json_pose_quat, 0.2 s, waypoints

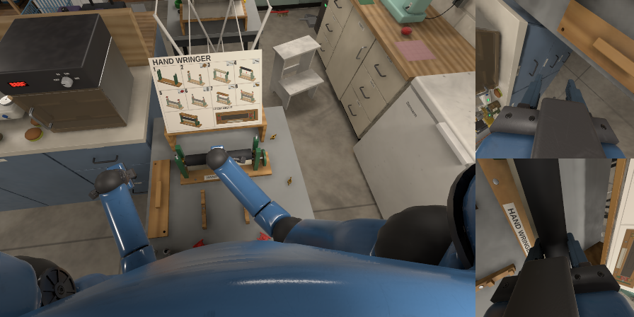R 543 19 119, 50 0 -86, 86 1 50, 47. L 489 384 153, 51 21 -83, -78 -29 -55, 49. Base. Head -7 62. Camera 96 -8 930, 47 -6 -88, -12 -99 0
{"right": {"position": [0.543, 0.019, 0.119], "rotation": [0.183, 0.680, 0.686, 0.185], "gripper": 0.047}, "left": {"position": [0.489, 0.384, 0.153], "rotation": [0.241, -0.789, 0.543, -0.156], "gripper": 0.049}, "base": [0.000, 0.000, 0.000], "head": [-0.120, 1.077]}

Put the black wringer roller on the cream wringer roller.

{"right": {"position": [0.542, 0.019, 0.120], "rotation": [0.183, 0.680, 0.686, 0.184], "gripper": 0.065}}
